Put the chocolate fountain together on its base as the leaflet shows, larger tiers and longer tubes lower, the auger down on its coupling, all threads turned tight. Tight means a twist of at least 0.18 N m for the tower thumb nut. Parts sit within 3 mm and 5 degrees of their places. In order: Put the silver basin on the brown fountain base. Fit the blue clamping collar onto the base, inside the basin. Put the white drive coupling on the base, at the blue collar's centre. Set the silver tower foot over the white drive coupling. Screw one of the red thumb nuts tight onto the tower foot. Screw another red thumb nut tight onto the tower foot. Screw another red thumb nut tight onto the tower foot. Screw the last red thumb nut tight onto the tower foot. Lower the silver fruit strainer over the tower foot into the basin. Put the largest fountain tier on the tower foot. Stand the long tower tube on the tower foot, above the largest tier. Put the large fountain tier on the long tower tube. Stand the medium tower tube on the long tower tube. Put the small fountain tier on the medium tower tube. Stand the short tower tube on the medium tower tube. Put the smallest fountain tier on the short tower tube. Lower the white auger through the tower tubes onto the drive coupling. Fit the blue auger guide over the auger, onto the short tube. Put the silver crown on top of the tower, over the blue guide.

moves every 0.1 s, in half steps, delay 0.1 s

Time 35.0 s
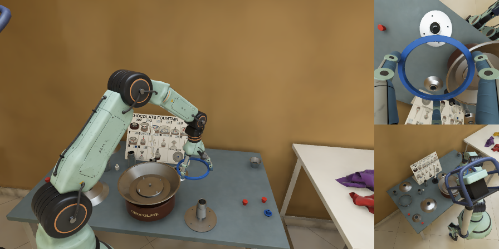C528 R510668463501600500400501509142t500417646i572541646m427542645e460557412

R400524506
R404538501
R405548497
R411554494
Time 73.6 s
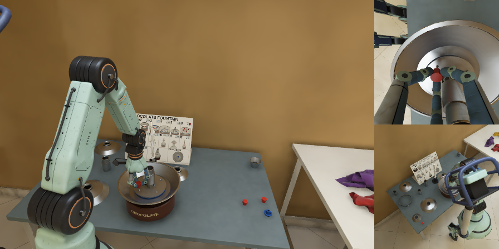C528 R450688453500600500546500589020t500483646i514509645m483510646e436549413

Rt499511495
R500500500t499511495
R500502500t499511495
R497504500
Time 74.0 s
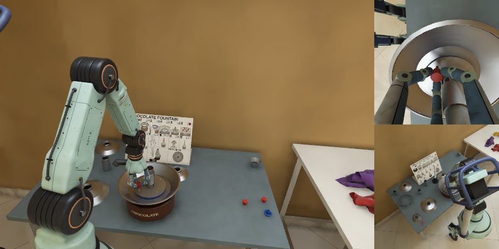C528 R450688453500600500546500589020t500483646i515509646m483510646e436549414

R497506500
R497508500
R499508501
R500508500
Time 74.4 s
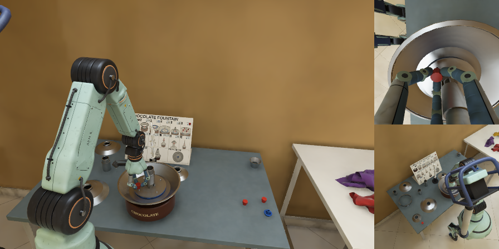C528 R450690453500600500546500589020t500483646i515509646m483510646e436550415

R500508500
R500510500
R500510500
R500500500t499513493i487492493m516489491
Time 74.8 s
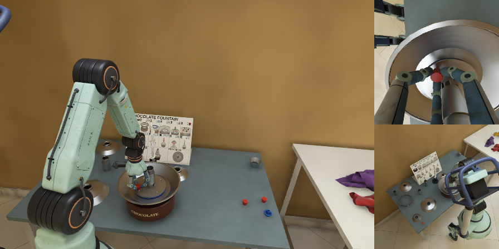C528 R450691453500600500546500589020t500483646i515509646m483510646e436551416

Rt499514493i486492493m517489491
Rt499514493
Rt499514494
hold
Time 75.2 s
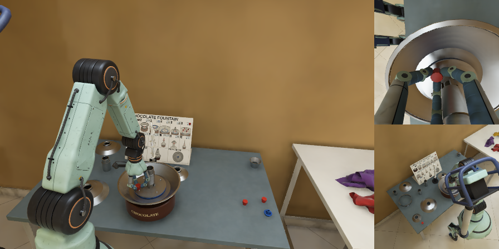C528 R449691453500600500546500589020t500483646i515509646m484510646e436551416

hold
Rt499516492i484490491m518487489
R501502501t499511494i490493495m514490492
R500504503t499511495m514490493
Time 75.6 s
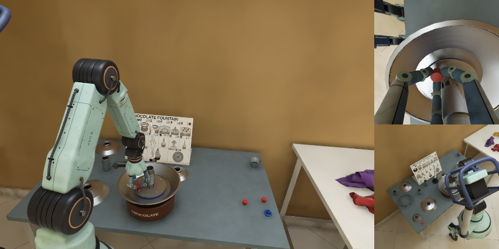C528 R450691453500600500546500589020t500483646i515509646m484510646e436551416

R499504501500496500500t499512494m514490492
R499504499500492500500t499514493i487493493m516489491
R499504499500494500500t499515493i485491492m518488490
R500504497t499516492i484490491
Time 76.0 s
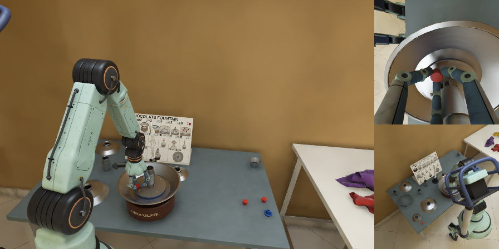C528 R449691453500600500543500590020t500483646i515509646m484510646e436551416

R500504497500504500500t499516492
R501504499500508500500t499515492
R503504500500510500500t499515493
R503504500500512500500
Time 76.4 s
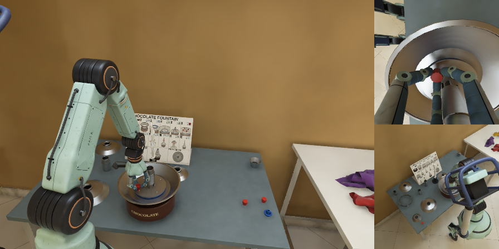C528 R450691453500600500546500589020t500483646i515509646m484510646e436551416

hold
R501506501
R500506503500496500500
R499504501500492500500
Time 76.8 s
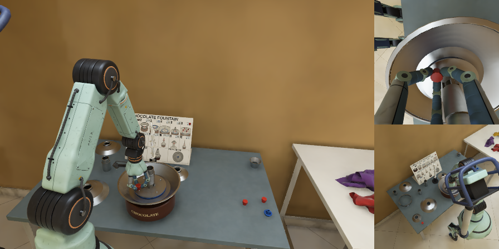C528 R450691453501600500549500587020t500483646i515509646m484510646e436551416

hold
hold
R500504500
hold
Rt499516493
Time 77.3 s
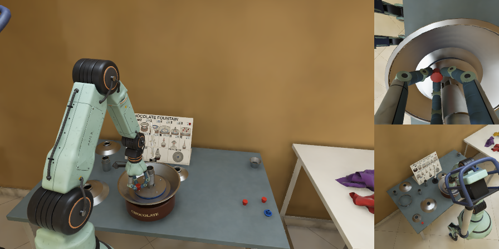C528 R450691453501600500546500589020t500483646i515509646m484510646e436551416

Rt499516493
R500500500t499516492
Rt499516492
hold
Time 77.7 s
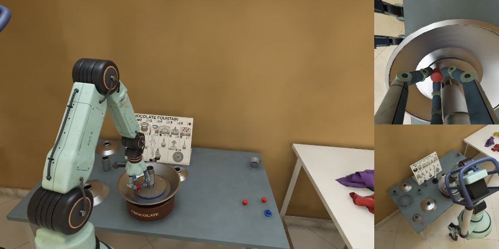C528 R450691453501600500546500589020t500483646i515509646m483510646e436551416

hold
R500500500t499516492m519488489
Rt499516492
Rt499516492
Rt499516492
Rt499516492
R500502500t499514493i487492493m517489490
R500506500t499512494i490493495m515490492
R500506500500524500500t499513494i489493494m516490491
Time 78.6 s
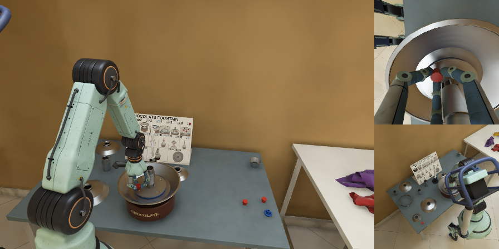C528 R450691453501600500546500589020t500483646i515509646m484510646e436551416

R500506503500568500500t499514493i486491493m517489490
R501506504500596500500t499516492i484490491m519487489
R501506504501608501500t499517492i482490490
R504504501501584501500t499509496i491495495m510493495
